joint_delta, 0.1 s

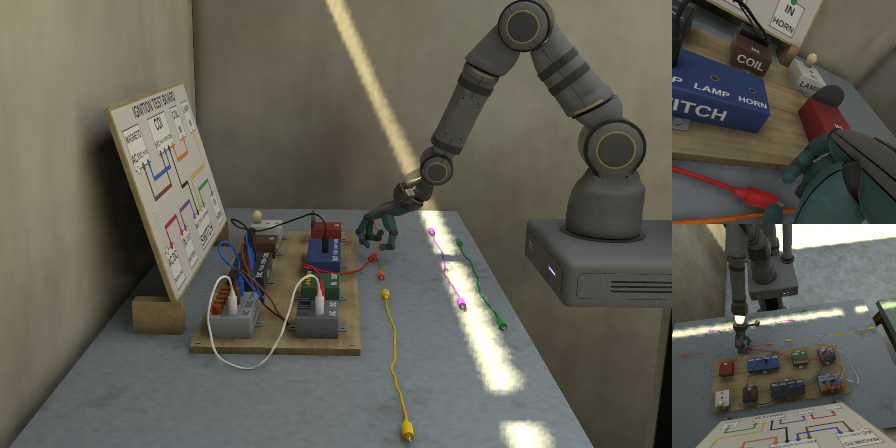R joints 10 31 -13 126 -17 -16 40, 468 -141 20, 12 16 -98, 80 -60 0, 13, tips 15 21 90, 14 58 92, 5 36 62. Torso joints 521. Base. Camera 536 1353 470, 1 -97 -26, -100 -1 1

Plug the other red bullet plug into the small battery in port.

R469532485488526485486501t500499500i500500500m500500500
